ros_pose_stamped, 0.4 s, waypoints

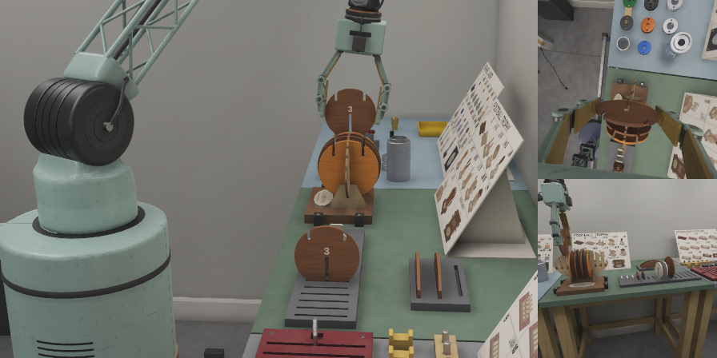R 791 -433 219, -1 13 -99, -1 -99 -13, 128. Base. Camera -1321 -517 700, 95 13 -29, 13 -99 -3
pose: {position: {x: 0.7911, y: -0.4335, z: 0.2187}, orientation: {x: -0.998, y: 0.006, z: 0.005, w: 0.066}}
gripper: {position: 0.1283}
base: {forward: 0.0000, left: 0.0000, turn_left: 0.000}

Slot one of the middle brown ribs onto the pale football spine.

pose: {position: {x: 0.7915, y: -0.4336, z: 0.1521}, orientation: {x: -0.998, y: 0.006, z: 0.004, w: 0.066}}
gripper: {position: 0.1191}
